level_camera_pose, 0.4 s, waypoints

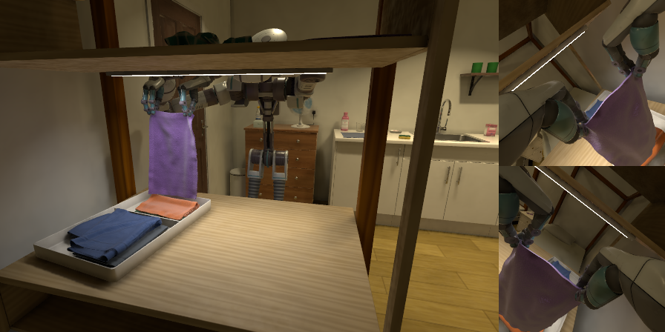R -437 102 1295, -8 98 -19, -23 -21 -95, 0, tips 22 47 154, 29 67 155, 5 60 155. L -264 103 1221, -8 98 -19, 63 20 75, 0, tips 21 -46 154, 31 -61 155, 6 -59 153. Base. Camera 1383, 0 27 96, 100 0 0
R391526574492598481477479405000t500500500i500500500m500500500 L434526555492598481563520575000t500500500i500500500m500500500 B500500500

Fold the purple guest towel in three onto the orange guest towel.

R389526568492598481477479405000t503534485i500477489m502489494 L432527549t505466485i497523490m500508496
